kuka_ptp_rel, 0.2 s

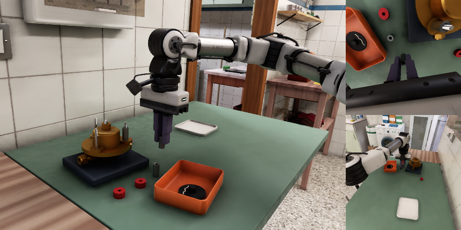R joints 41 99 -85 111 -80 91 -17, 682 120 938, 0 1 -100, 100 -4 0, 13. Torso joints 608. Base. Camera 322 626 1183, 53 -80 -29, -83 -56 5

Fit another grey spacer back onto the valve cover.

PTP_REL {A1 -6.03, A2 1.76, A3 1.60, A4 -7.36, A5 1.86, A6 2.47, A7 -6.40}
GRIP(0.0)
